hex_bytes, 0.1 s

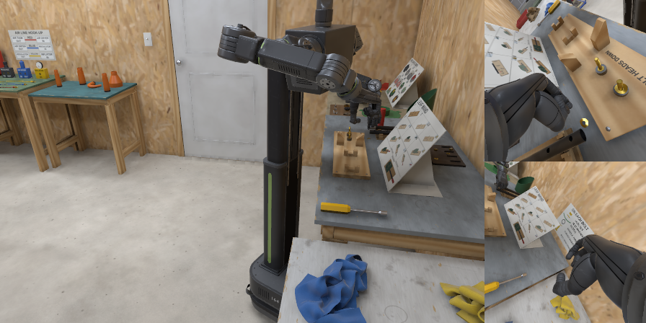R 339 342 956, 19 98 8, 91 -21 36, 19, tips 14 18 91, 14 61 92, 5 36 62, -8 34 55, -18 33 50. L 623 641 1692, 2 99 14, 15 -14 98, 0, tips 17 -37 67, 14 -40 105, 5 -36 63, -8 -34 55, -19 -32 50. Base. Camera 1595, -1 43 90, 100 3 0

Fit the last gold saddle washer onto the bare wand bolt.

800800800800800800C478008008008008008008008008008008008008008008007E68218577907E1879FFF800800800800800800800800800800800800800800800800800800
